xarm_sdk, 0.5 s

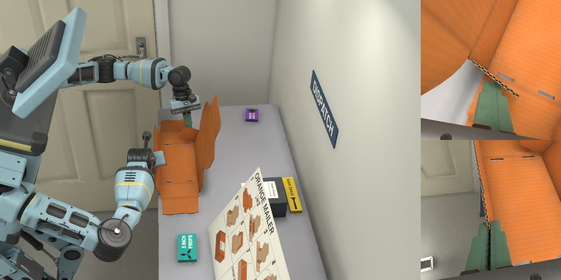R 456 105 909, 18 66 -73, 97 0 24, 3. L 587 296 904, 14 -41 -90, -98 -21 -6, 0. Base. Camera 540 -1266 2200, 6 75 -65, 100 -8 0
right.set_servo_cartesian([456.0, 105.2, 909.3, 162.1, -39.8, 101.8])
right.set_gripper_position(20)
left.set_servo_cartesian([587.5, 295.6, 903.8, -176.4, -25.4, -79.7])
left.set_gripper_position(0)
base.move(0.0, 0.0, 0.0)

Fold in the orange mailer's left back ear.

right.set_servo_cartesian([456.4, 105.4, 909.1, 162.5, -39.9, 101.6])
right.set_gripper_position(0)
left.set_servo_cartesian([598.4, 231.4, 883.2, -172.2, -15.5, -91.4])
base.move(0.0, -0.1, 0.0)
